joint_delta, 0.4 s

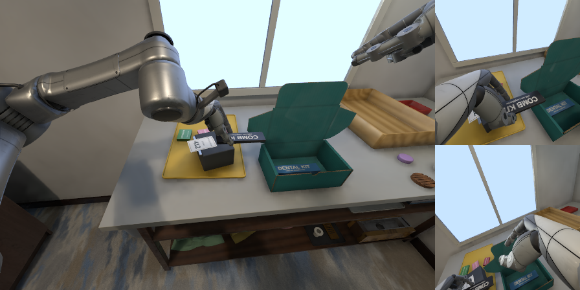R joints 56 78 10 123 -95 97 -80, 470 -252 384, 39 66 -64, 86 -50 0, 12, tips 15 30 134, 16 71 135, 7 47 80, -11 44 72. L joints 81 49 -52 121 -117 78 -79, 522 -34 171, 0 -53 -85, -100 -2 1, 19, tips 14 -25 134, 16 -72 135, 7 -48 68, -11 -47 61. Torso joints 552. Base. Head 0 40. Camera 139 -1 460, 76 0 -65, 0 -100 0

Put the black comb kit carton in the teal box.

R500500500500500500500501t501500500i500500500m500500500r500500500 L566345455437436562595485t500487497i502512497m500500500r500500500 B500500500 E501499
